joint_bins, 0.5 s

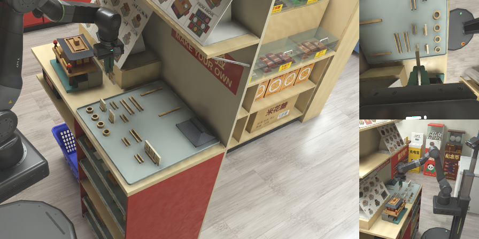R joints -9 30 83 0 67 111, 549 9 192, 0 0 -100, -98 21 0, 7. Torso joints 487. Base. Camera -240 -1009 1179, 57 44 -69, 70 -70 12

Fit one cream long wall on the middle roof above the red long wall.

87 135 95 128 153 172 1 128 128 128 128
